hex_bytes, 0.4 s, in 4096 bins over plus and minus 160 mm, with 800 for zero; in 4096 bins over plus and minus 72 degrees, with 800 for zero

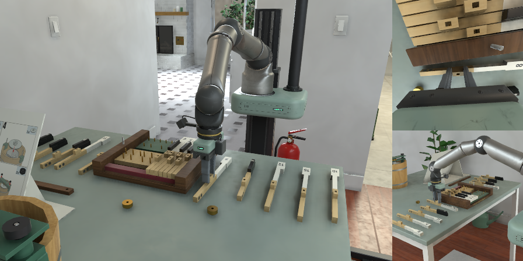R 34 434 810, 0 100 0, 42 0 91, 27. Base. Camera 464, 0 34 94, 100 0 0

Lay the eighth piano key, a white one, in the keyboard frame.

8008007C4800800800E1A800800800
